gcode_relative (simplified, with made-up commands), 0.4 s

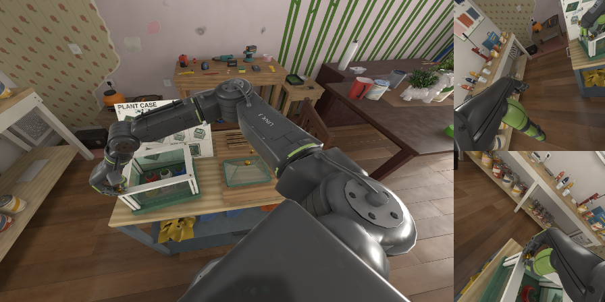R 492 77 172, 1 -1 -100, 39 92 0, 8, tips 15 35 124, 24 58 125, 6 58 125, -10 41 60, -22 40 54. L 279 426 344, 0 0 -100, -100 0 0, 96, tips 15 12 123, 21 -106 124, 4 -106 125, -13 -107 122, -28 -104 102. Base. Head -39 48. Camera 83 -47 626, 53 -42 -74, -63 -78 0

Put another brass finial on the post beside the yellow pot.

T1 G91 G1 X0.0 Y0.0 Z0.0 A0.0 B0.0 C0.0 S17.5
T1 M100 (thumb) -0.2 -9.5 1.3
T1 M100 (index) 1.2 7.0 1.1
T1 M100 (middle) 0.1 8.5 1.0
T1 M100 (ring) 0.0 0.0 1.4
